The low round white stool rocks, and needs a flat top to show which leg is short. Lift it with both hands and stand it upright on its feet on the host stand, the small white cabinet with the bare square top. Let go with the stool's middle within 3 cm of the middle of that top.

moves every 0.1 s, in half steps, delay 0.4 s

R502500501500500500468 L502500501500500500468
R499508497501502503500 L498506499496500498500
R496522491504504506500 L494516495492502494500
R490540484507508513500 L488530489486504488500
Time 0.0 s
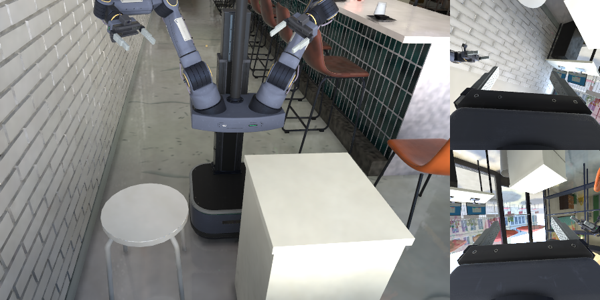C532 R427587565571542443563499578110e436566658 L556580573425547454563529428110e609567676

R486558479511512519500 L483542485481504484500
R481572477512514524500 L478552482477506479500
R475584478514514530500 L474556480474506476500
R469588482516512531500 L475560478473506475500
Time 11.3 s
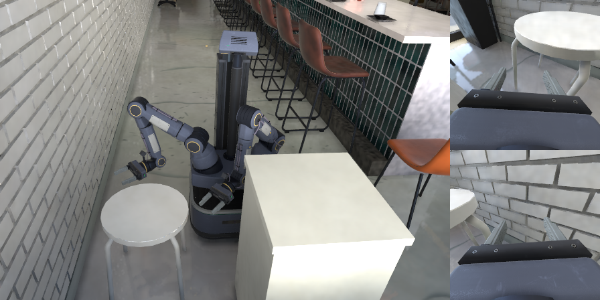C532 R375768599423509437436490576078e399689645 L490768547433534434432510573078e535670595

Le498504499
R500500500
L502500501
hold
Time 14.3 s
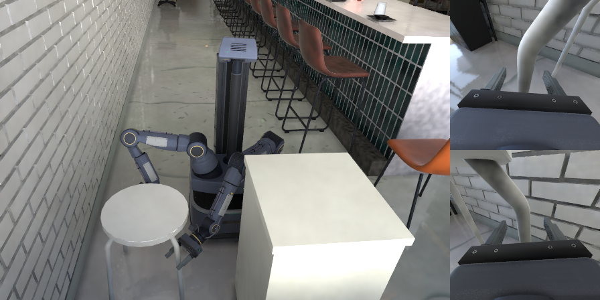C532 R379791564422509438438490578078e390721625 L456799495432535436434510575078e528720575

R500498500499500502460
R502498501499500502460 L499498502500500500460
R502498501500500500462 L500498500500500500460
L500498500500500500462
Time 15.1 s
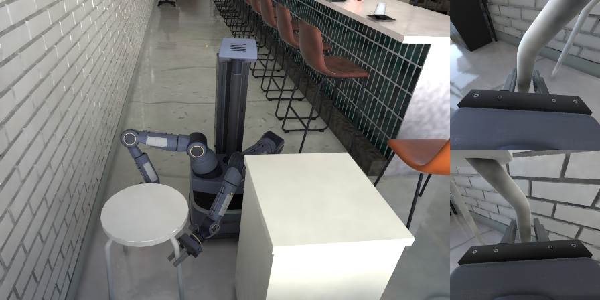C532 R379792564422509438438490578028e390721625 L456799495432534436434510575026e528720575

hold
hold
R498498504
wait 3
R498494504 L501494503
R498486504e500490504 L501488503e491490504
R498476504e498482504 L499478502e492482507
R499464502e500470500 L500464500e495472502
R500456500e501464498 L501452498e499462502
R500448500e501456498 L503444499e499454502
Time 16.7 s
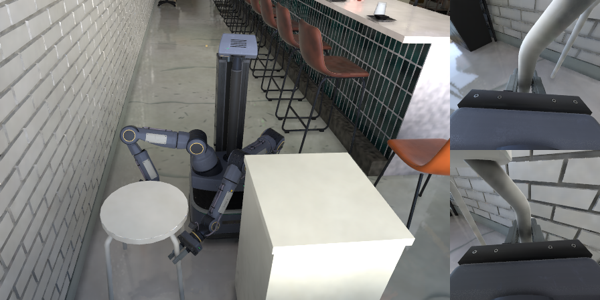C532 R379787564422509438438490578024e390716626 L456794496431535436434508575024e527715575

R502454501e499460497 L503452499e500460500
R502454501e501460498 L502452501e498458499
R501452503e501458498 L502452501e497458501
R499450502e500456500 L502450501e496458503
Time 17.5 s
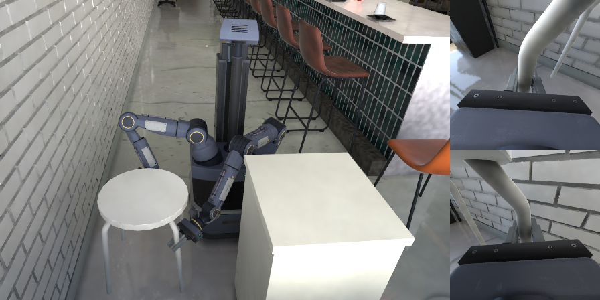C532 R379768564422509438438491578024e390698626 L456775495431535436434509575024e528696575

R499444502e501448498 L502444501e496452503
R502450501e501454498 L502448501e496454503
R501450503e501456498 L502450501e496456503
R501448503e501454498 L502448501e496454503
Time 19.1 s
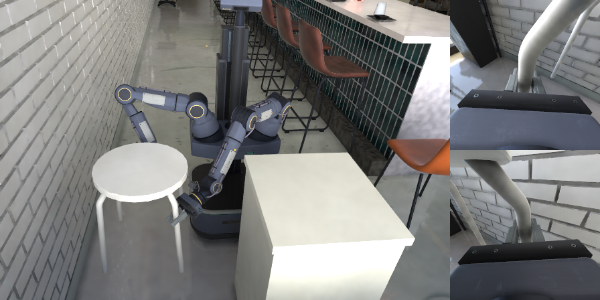C532 R379732564422509439438491578024e390662626 L456739495431534436434509575024e528661575

R502446501e501450498 L502444501e495452504
R501452503e501456498 L504450502e496456503
R501452503e501458498 L504452502e496458503
R501452503e499456497 L504454502e496458503
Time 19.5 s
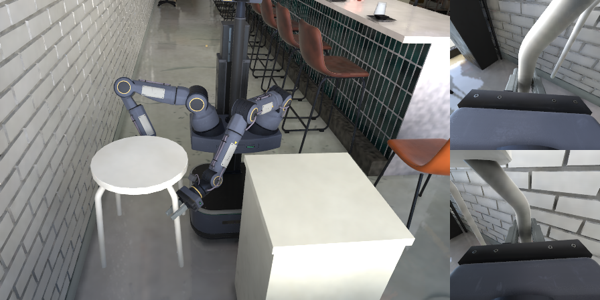C532 R379723564422509438438491578024e390653626 L456731496431534436434509575024e528652575

R501444503e501448498 L502442501e496450503
R501450503e501454498 L504448502e496454503
R501448503e501454498 L502448501e496456503
R501450503e501454498 L504450502e496456503
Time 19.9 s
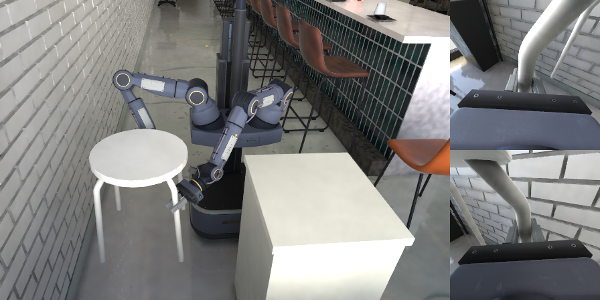C532 R379715564422509438438491578024e390644626 L456722496431534436434509575024e528643575

R501450503e501454498 L504450502e496456503
R502450501e501456498 L504450502e496456503
R501452503e499458497 L502452501e497458501
R501458503e499464497 L502458501e495464502
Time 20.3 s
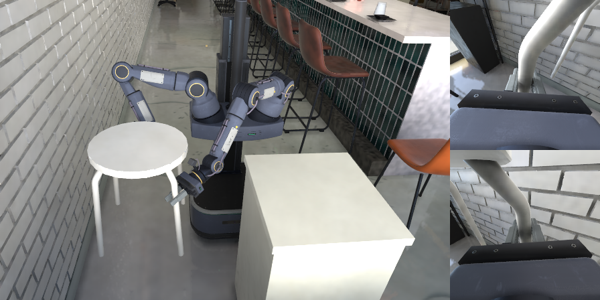C532 R379705564422509438438491578024e390635626 L456712495431534436434509575024e528633575

R501468503e499472497 L504466502e495472502
R501474503e499478497 L504472502e496478503
R503480504 L504480502e499484502
L504484502e497492501
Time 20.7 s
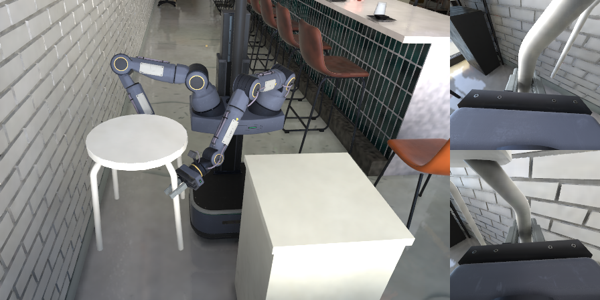C532 R379696564422509438438491578024e390626626 L456703495431534436434509575024e528625575

L504490502e494498504
R501492503
hold
hold
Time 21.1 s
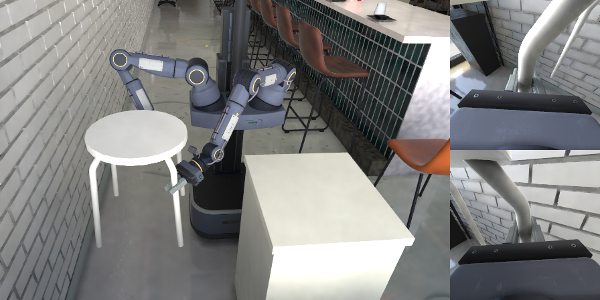C532 R379692564422509438438491578024e390622626 L456699495431534436434509575024e528620575

hold
R501488503 L504488502
R501478503e501482498 L504476502e497484501
R501464503e501468498 L504462502e497470501
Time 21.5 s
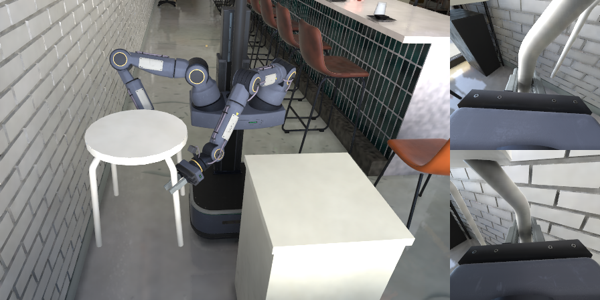C532 R379692564422509438438491578024e390622626 L456699495431534436434509575024e527620575

R501450503e501456498 L504448502e497458501
R501442503e501446498 L504442502e499450502
R501438503e501442498 L504438502e499448502
R501440503e501444498 L504440502e496448503
R501446503e501450498 L504448502e496454503
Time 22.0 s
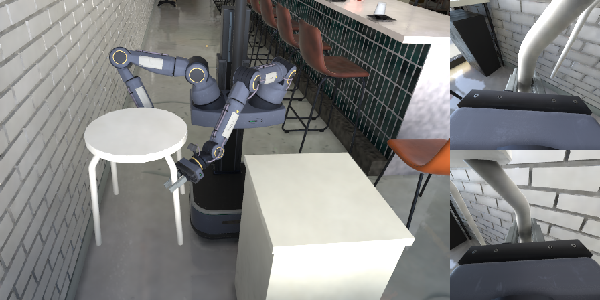C532 R379689564422509438438491578024e390618626 L456696495431534436434509575024e527617575

R501450503e501454498 L504450502e496458503
R501452503e501456498 L504452502e496460503
R501454503e501460498 L504454502e496462503
R501454503e499458497 L504454502e497462501
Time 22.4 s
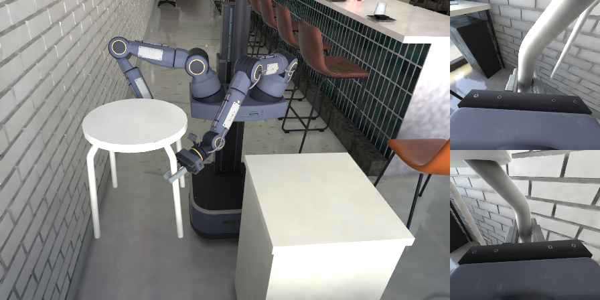C532 R379678564422509438438491578024e390608626 L456685495431534436434509575024e528606575

R503450504e499456497 L504450502e497458501
R503446504e501452498 L504446502e496454503
R501448503e501452498 L504448502e496454503
R501452503e502454496 L503450504497500496500e496456503
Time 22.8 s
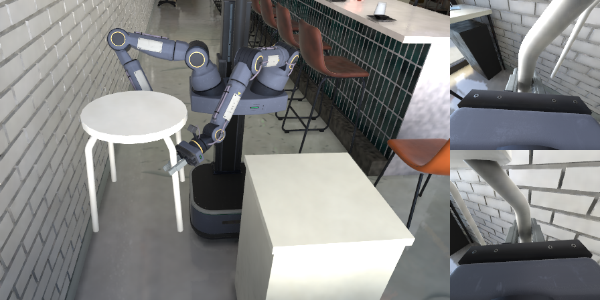C532 R379669564422509438438491578024e390599626 L456677495431534436434509575024e528598576

R501452503e502456496 L504452502e496458503
R503452504e501458498 L504452502e496460503
R503458504e499464497 L503458504e495466502
R501466503e497472496 L503466504e493470501
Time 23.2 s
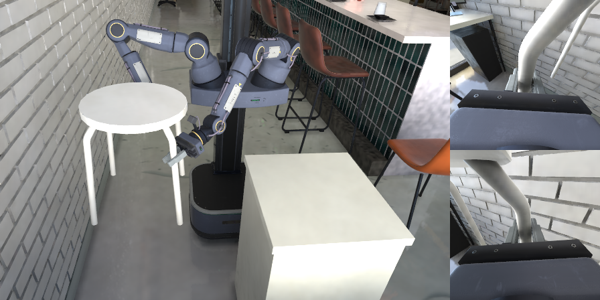C532 R379660564422509439438491578024e390590626 L456668495431534436434509575024e528589575

R501480503 L504480502e492484503
Le495496502
hold
hold
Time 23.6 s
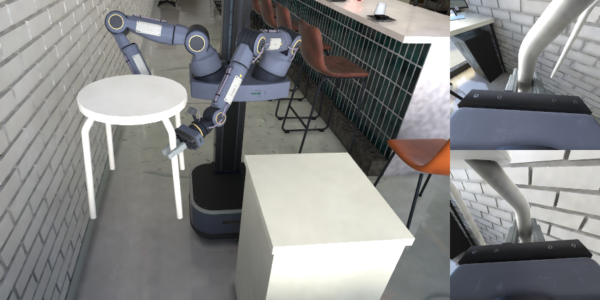C532 R379652564422509439438491578024e390582626 L456659495431534436434509575024e528580575

hold
R503474499501498503500 L511472505496498495500
R505456494502496501500 L520454506496496495500
R510432485501492503500 L530428507496494495500
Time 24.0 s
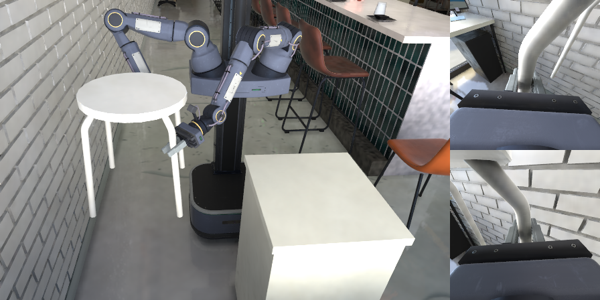C532 R379651564422509438438491578024e390581626 L456658495432535436434509575024e528579575

R515418480503490504500 L539418507497490496500
R517400471501486503500 L550400508496486498500
R525394465501484503500e541392503 L560392510497484496500e509404540
R529394461500482504500 L566394511497484496500e509406548
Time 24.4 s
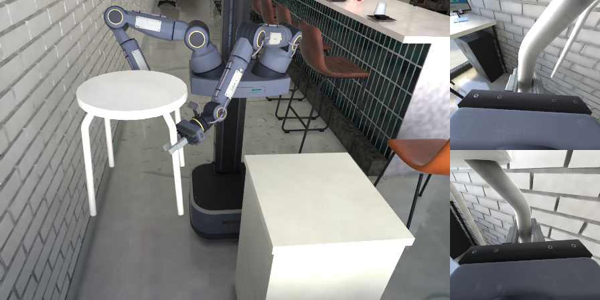C532 R379647563423509437436491577024e391576626 L457654496433534435433509574024e528574576

R533396458500482504500 L570396513497482496500e512412551
R537400454500480504500 L574402513497480496500e517418554
R544402449500480504500 L581404512497480496500e519422555
R551408445500480504500 L586410513497480496500e517430558
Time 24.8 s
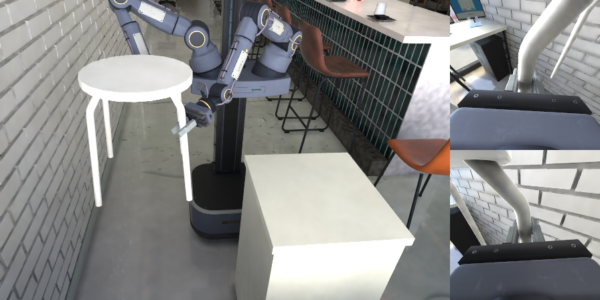C532 R383630557429510431430491571024e397556626 L467637497439535429427509567024e530556582

R554412442499478506500 L589412514497478496500e518436561
R561416439499476506500 L595418517497476496500e519442564
R567420435499476506500 L598422519497476496500e519446564
R574426435500476504500 L601430518497474496500e517454563
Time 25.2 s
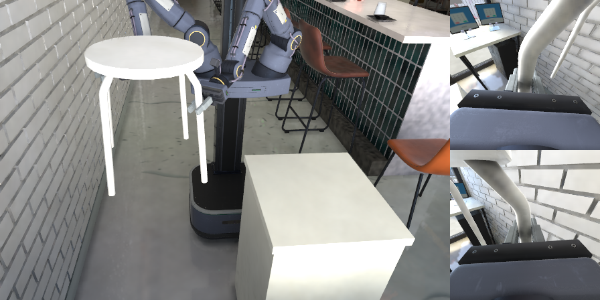C532 R390611547439511421421491560024e410536627 L481618499449535421418509557024e535538592

R578432432500476504500 L601434518497474496500e514460561
R584440428500474504500 L604440520500474496500e510468559
R585446431498476504500 L602448521500474496500e503474555
R588452430497476505500 L600456520497474496500e501480550
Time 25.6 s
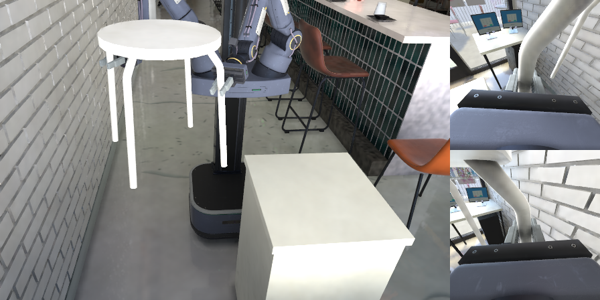C532 R402595533453510412412491546024e425523627 L500602502463534414410509542024e540525604

R591456432497476505500 L598460519497474496500e498486544
R594464431498476504500 L598464519500476496500e495490540
R596466432498474504500 L596468518500476496500e491494536
R597472433498476504500 L592474518499476497500e487498529
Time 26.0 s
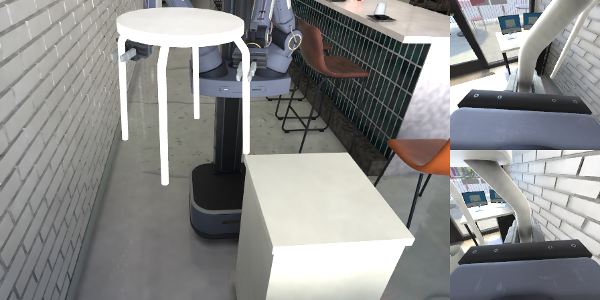C532 R418585518470511405405491529024e431519625 L520591505479535409404509526024e544518616

R596476435498476504500 L589478519500476496500
R598480436499476502500 L587482518500476496500
R602484438498476504500 L587484518500476496500
R603488440498478504500 L586488517498476495500
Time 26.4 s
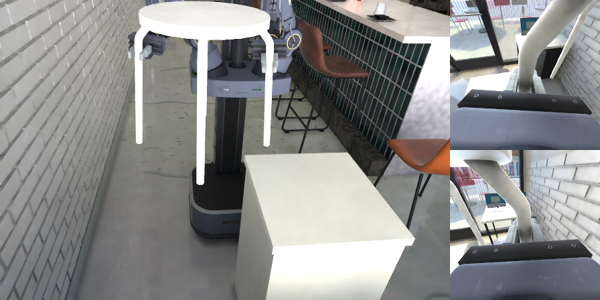C532 R437578503487510401401491512024e426523619 L540585508495534406401509508024e546514624

R605490439499478502500 L584490516498476495500
R604492441499478502500 L582494515500476496500
R603494443499478502500 L580494514500476496500
R604496446499478502500 L579498513500478496500
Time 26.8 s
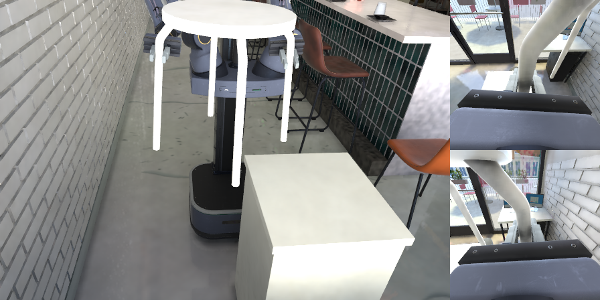C532 R457575489503510401401491496024e423529607 L558582511511535407401509492024e545514628

R606498447497478501500e522552417 L579498513500476496500
R606502447497478501500e528556420 L577502512500478496500
R603504449499480502500e538552425 L571504511500478496500
R606504451499480502500e550546429 L570506513500478496500
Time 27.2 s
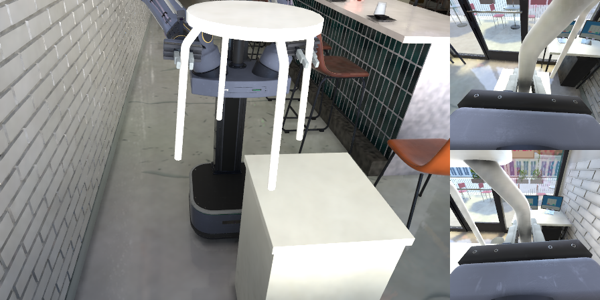C532 R478575475519511402402491480024e425536591 L574581513525535410403509477024e543515628

R608504452497480501500e556548430 L571504511500478496500
R608506452497480501500e564550432 L569506511500478496500
R607510454499480502500e569554436 L567510510500478496500
R609512455499480502500e576558440 L567512510500478496500
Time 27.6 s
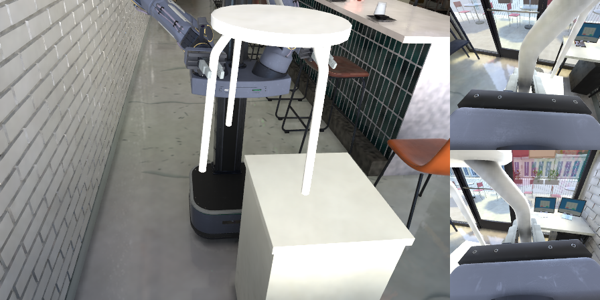C532 R499576463533511406406491466024e432545576 L589583515538535414408509462024e540517624

R608512456497482501500e585562445 L565510509500478496500
R607512458497482501500e593562451 L563512508503478495500
R601512462497484501500e597566460 L559512508503480495500
R591512468497486501500e596566466 L553512507502482496500
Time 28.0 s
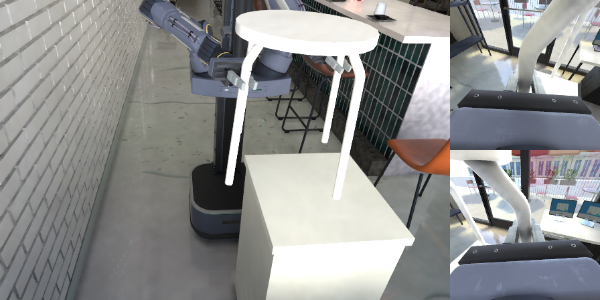C532 R521579452546511412412491453024e444555562 L602586516550534421414509450024e538520617

R583510470497486501500e600568475 L546510508502484496500
R576512470499486502500e610570482 L537508508502486496500
R569524470504488505500e619566491 L530508507505490496500
R542516483501496503500e589544498 L521504504
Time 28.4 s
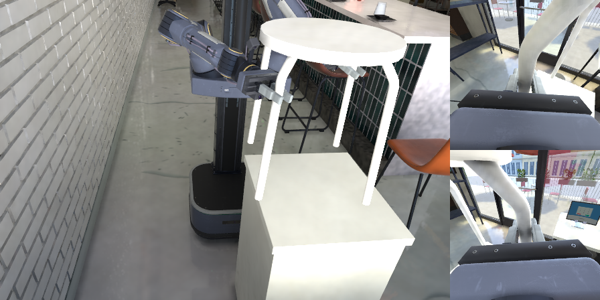C532 R543582443558511419420491441024e461567553 L615589516561534428422509438024e537525608

R522500496497500501500e560528502 L511498505500496496500
R508510502e533528501 L503510508
R501528503496502500500e516528499 L499526506
R496536503e506528496 L498534504
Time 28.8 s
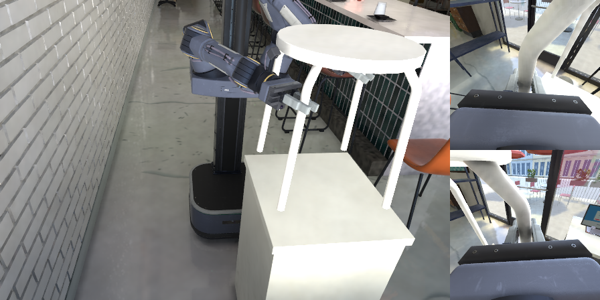C532 R558586437566511425426491433024e480578549 L623593516567535435428509431024e535530601

R496530503e507524499 L498528504
R497522505e507522499 L497522505
R496514507e506518496 L499516506
R497510505e508512502 L497512505
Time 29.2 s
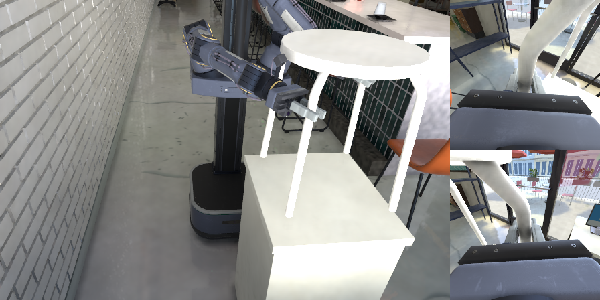C532 R562589436566510426426491433024e486584549 L625596517569533436430510429024e535533598

R497506505 L499508506
R497502505497502501500
hold
R498502504
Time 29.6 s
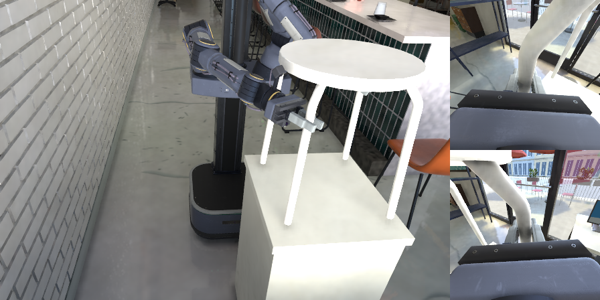C532 R561596435566510426426491433024e485587549 L625602516569533435430510430024e537535595

hold
hold
R498506504498500499540 L500504504504500500540
R498506504498500499540 L500504504504500500540
